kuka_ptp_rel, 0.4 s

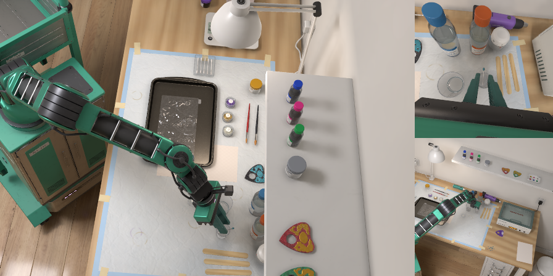R joints 4 46 37 85 25 22 146, 1030 174 818, 43 18 -88, 54 -83 10, 22. Camera 1316 -306 2385, -31 36 -88, 66 75 7

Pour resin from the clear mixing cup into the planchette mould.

PTP_REL {A1 0.50, A2 -1.32, A3 0.42, A4 0.61, A5 0.03, A6 0.81, A7 0.19}
